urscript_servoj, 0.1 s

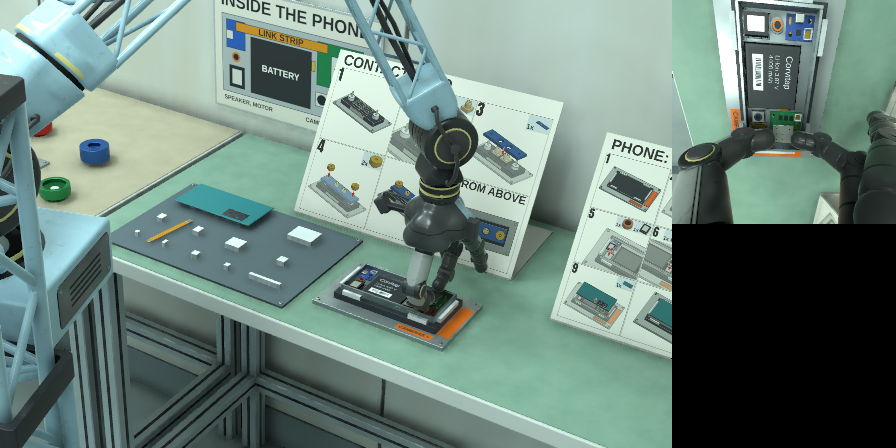R joints 37 51 -11 102 19 27 -44, 534 -477 31, 3 -2 -100, 95 -30 3, 18, tips 0 -23 158, 30 111 167, 0 18 160, -30 111 167. Torso joints 573. Camera -920 -647 975, 85 19 -49, 24 -97 3
servoj([0.6513, 0.8830, -0.1861, 1.7842, 0.3375, 0.4704, -0.7644])
rq_move(225)
set_thumb([0.000, -0.023, 0.158])
set_index([0.030, 0.111, 0.167])
set_middle([0.000, 0.018, 0.160])
set_ring([-0.030, 0.111, 0.167])
set_torso([0.573])

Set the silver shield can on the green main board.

servoj([0.6521, 0.8853, -0.1850, 1.7826, 0.3381, 0.4690, -0.7644])
rq_move(250)
set_thumb([0.000, -0.021, 0.157])
set_middle([0.000, 0.017, 0.160])
